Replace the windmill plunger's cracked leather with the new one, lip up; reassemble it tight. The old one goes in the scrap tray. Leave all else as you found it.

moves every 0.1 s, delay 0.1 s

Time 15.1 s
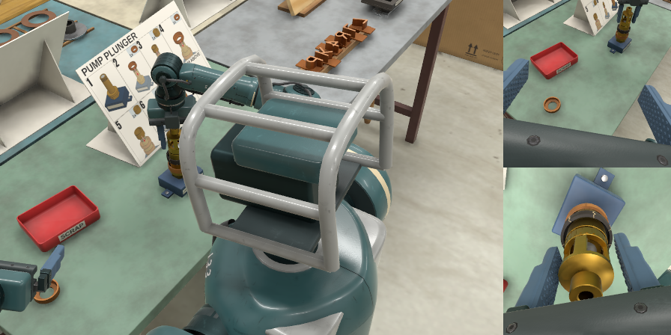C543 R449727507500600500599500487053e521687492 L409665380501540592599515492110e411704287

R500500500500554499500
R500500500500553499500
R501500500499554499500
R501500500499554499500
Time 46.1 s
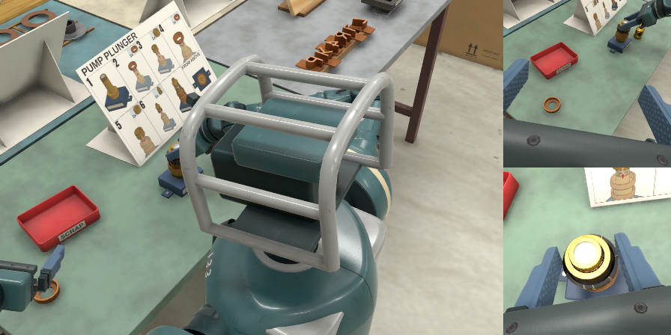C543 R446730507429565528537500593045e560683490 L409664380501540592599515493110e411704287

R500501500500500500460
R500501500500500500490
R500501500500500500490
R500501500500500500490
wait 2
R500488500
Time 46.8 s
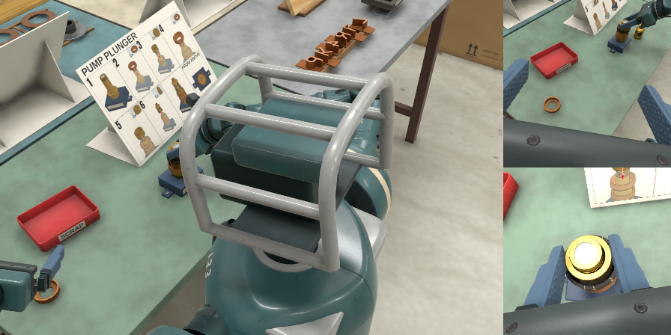C543 R446730507429565528537500593042e560683490 L409665380501540592599515493110e411704287

R500475500
R500464499
R498465496500499500500
R489480486500496500500
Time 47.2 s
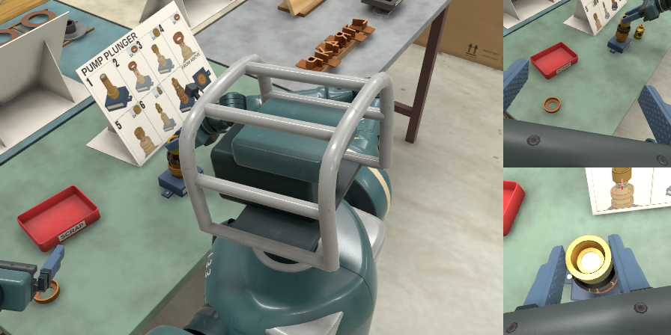C543 R446719506429565528537500593042e560680490 L409665380501540592599515492110e411704287

R480501476500493500500
R475518470500492501500
R474529468500492501500
R473534467500491500500
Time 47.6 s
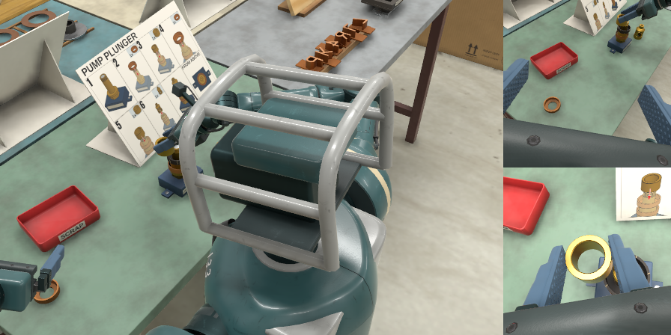C543 R438721496427565521528501596042e551686492 L409665380501540592599515493110e411704287

R474536468500491500500
R478539472500492500500e477520498
R483540478500493500500
R491538487500495501500
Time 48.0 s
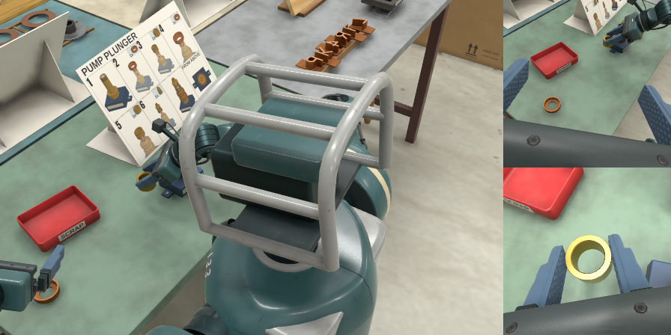C543 R427738482425565511515500599042e541696491 L409665380501540592599515493110e411704287

R498534495
R500524500500499500500
R500515501500500500518
R500507500500500500500
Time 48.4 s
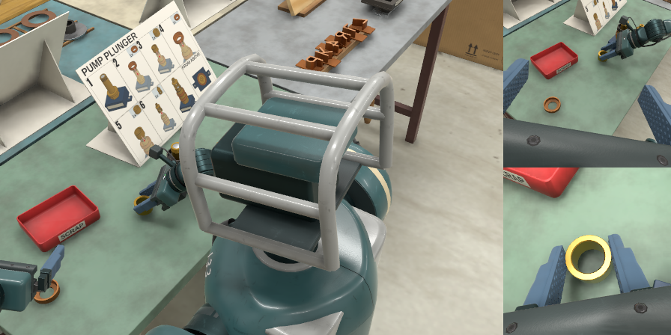C543 R425751480424565508511500599043e540701489 L409665380501540592599515493110e411704287

R501503500
hold
hold
hold
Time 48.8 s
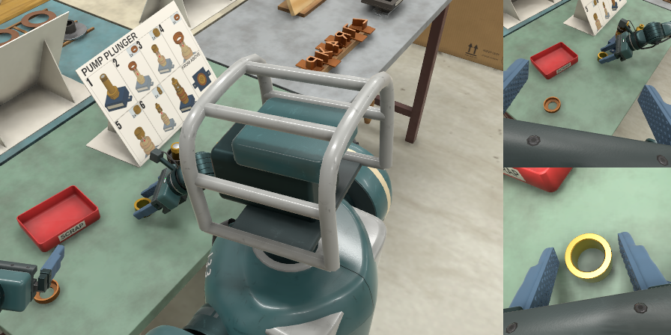C543 R426753480424564508511500599060e540701489 L409665380501540592599515493110e411704287

R500487500
R500475500
R502468502
R505466504500501499515e505482506
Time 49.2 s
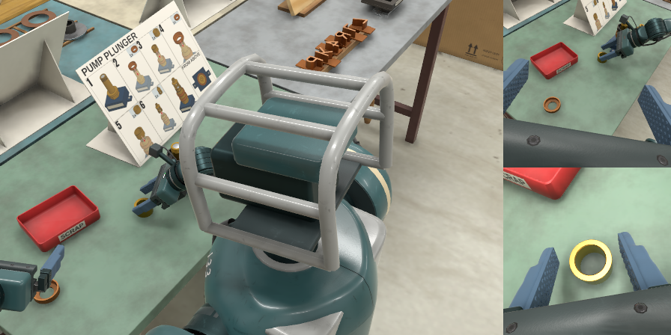C543 R426746480424565508511500599060e541698491 L409665380501540592599515493110e411704287

R508465507500502499500e507480506
R512466511499503499500e511481504
R519467519499505498500e519478503
R525468525499507497500e522478501
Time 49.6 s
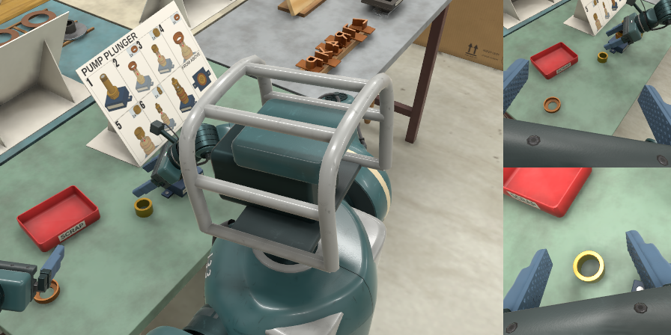C543 R430730485425566511515501599075e546688493 L409664380501540592599515492110e411704287

R530470529499508497500
R532476531499509496500
R533488533500510496500
R530502530499509496500
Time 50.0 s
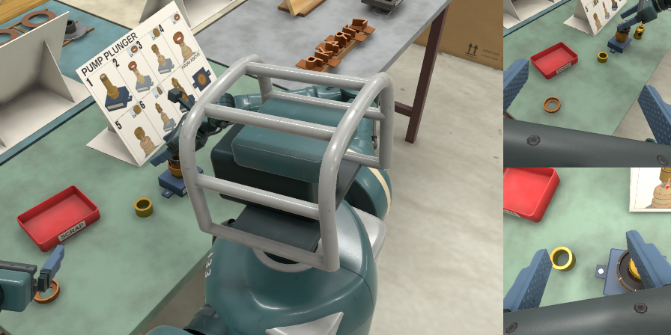C543 R444718498431570520529501596075e558680491 L409664380501540592599515493110e411704287

R519514519499507497500
R507521508500504499500
R501516502
hold
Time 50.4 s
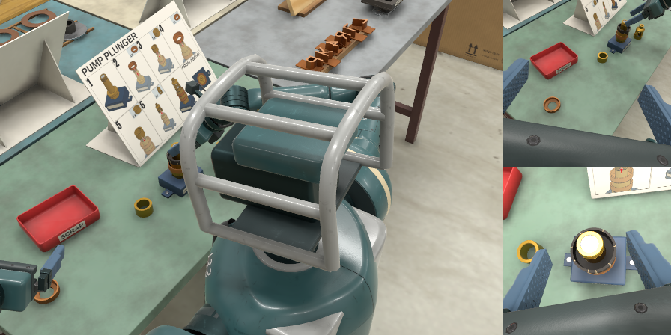C543 R451725505435572525537501593075e561680490 L409665380501540592599515492110e411704287

hold
hold
R492510503
R486519506
